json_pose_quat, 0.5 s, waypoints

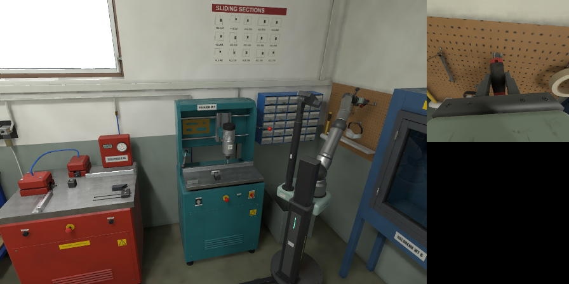R 804 33 630, 90 -34 -27, -32 -94 13, 31. Base. Camera -1508 -594 1061, 62 69 -38, 74 -67 2
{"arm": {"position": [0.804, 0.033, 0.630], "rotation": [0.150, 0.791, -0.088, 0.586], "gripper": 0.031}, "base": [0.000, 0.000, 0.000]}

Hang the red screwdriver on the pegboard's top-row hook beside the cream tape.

{"arm": {"position": [0.811, 0.029, 0.613], "gripper": 0.021}}
